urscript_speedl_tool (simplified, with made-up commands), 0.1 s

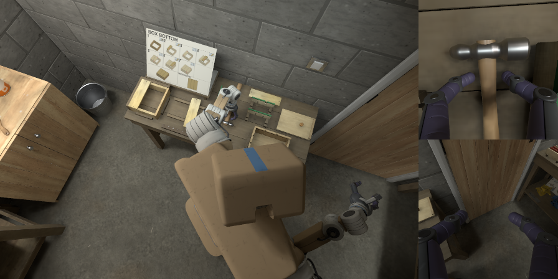R 645 1012 106, 64 57 51, 62 0 -78, 59, tips 0 -38 146, 0 38 147. L 104 1366 599, -6 99 -16, -93 0 36, 38, tips 0 27 146, 0 -27 147. Base. Camera 1385, -1 95 31, 100 1 0

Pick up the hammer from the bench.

right: speedl(in_tool([0.000, 0.000, 0.000, 0.00, 0.00, 0.00]), a=5)
right: rq_move(136)
right: set_thumb([0.000, 0.000, 0.000])
right: set_index([0.000, 0.000, 0.000])
left: speedl(in_tool([-0.009, -0.006, 0.007, 0.00, 0.00, 0.00]), a=5)
left: rq_move(178)
left: set_thumb([0.000, 0.000, 0.000])
left: set_index([0.000, 0.000, 0.000])
set_base([0.000, 0.000, 0.00])
